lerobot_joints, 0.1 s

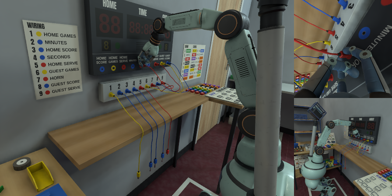R joints 3 9 74 1 56 0, 597 -32 1134, 50 -3 -87, 87 -4 50, 21, tips 0 28 100, 15 0 144, -13 1 144. Torso joints 154. Base. Camera -92 719 1262, 62 -72 -32, -74 -67 5
{"j1.pos": 3.3, "j2.pos": 8.7, "j3.pos": 74.1, "j4.pos": 0.6, "j5.pos": 56.1, "j6.pos": -0.3, "grip.pos": 15, "thumb_x.pos": 0.0, "thumb_y.pos": 27.5, "thumb_z.pos": 100.2, "index_x.pos": 14.7, "index_y.pos": 0.3, "index_z.pos": 144.2, "middle_x.pos": -12.9, "middle_y.pos": 0.5, "middle_z.pos": 144.3, "t1.pos": 153.8, "forward.pos": 0.0, "left.pos": 0.0, "turn_left.pos": 0.0}

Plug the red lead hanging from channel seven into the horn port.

{"j1.pos": 3.3, "j2.pos": 8.8, "j3.pos": 74.1, "j4.pos": 0.6, "j5.pos": 55.9, "j6.pos": -0.3, "grip.pos": 20, "thumb_x.pos": 0.0, "thumb_y.pos": 27.5, "thumb_z.pos": 100.3, "index_x.pos": 20.1, "index_y.pos": 4.1, "index_z.pos": 143.6, "middle_x.pos": -18.3, "middle_y.pos": 4.3, "middle_z.pos": 143.7, "t1.pos": 153.8, "forward.pos": 0.2, "left.pos": 0.0, "turn_left.pos": 0.0}
